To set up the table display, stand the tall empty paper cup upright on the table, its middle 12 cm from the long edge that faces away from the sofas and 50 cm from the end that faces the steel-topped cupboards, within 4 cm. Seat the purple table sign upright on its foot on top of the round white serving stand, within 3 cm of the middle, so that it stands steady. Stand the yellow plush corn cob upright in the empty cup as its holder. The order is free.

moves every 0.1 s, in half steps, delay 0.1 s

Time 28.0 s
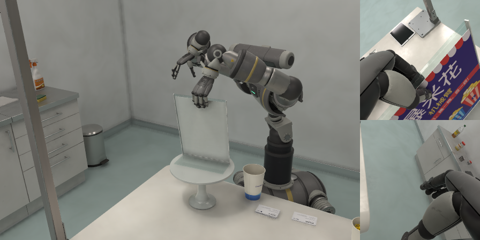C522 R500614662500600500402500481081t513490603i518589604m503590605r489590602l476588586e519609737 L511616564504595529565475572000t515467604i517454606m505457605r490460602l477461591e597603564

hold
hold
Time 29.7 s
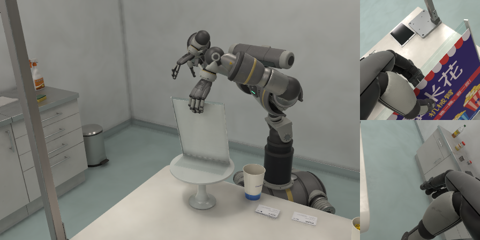C522 R500614662500600500402500481081t513490603i518589604m503590605r489590602l476588586e519609737 L510617561504595530565475572028t513481604i517440605m504441605r490443602l477441592e596603565

Ll500499500
hold
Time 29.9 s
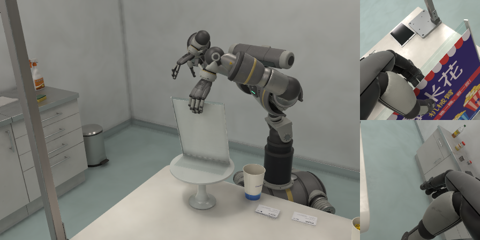C522 R500614662500600500402500481081t513490603i518589604m503590605r489590602l476588586e519609737 L510617561504595530565475572028t513481604i517440605m504440605r490440602l477438591e596603565

hold
R500524487493496496500e498504512 L497472495
R502550473485490493500e498508524 L496442492
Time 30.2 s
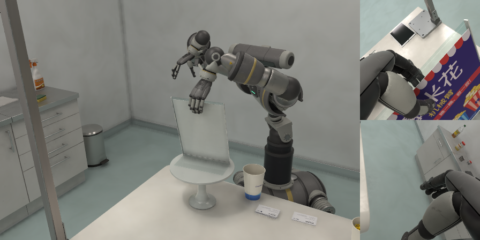C522 R500615662500600499402500481081t513490603i518589604m503590605r489590602l476588586e519609737 L510617561504595530565475571028t513481604i517440605m504440605r490440602l477438592e596603565

R504570464479486490500e493526523 L514426496499500502500
R505580457475484489500 L540428500497500503500
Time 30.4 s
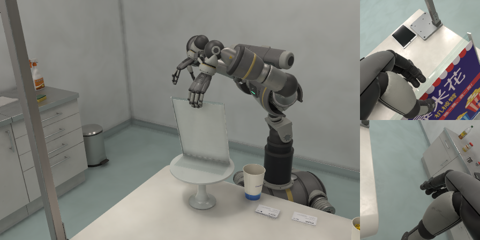C522 R500622658504600493403502476081t513490603i518589604m503590605r489590602l476588586e519610739 L509609560504595530565475572028t513481604i517440605m504440605r490440602l477438592e594600567

R506586453473482488500 L573450507495500503500
R505590451473482488500 L595476515495500503500
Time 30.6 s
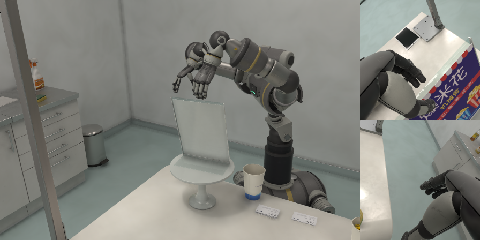C522 R501631652509598484405504470081t513490603i518589604m503590605r489590602l476588586e517615741 L516601561502596528566477572028t513481604i517440605m504440605r490440602l477438592e596597568

R505590451472482487500 L602484519495500503500
R505586451472482487500 L599484519495500503500
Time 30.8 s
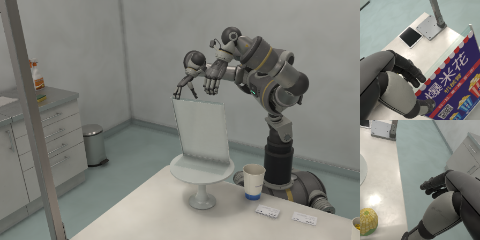C522 R502641647515596475407505463081t513490603i518589604m503590605r489590602l476588586e515624741 L526599563501597526566480572028t513481604i517440605m504440605r490440602l477438592e604599565

R503586453473482488500 L581488516496500502500
R503590453473482488500 L556494511497500500500e538514493
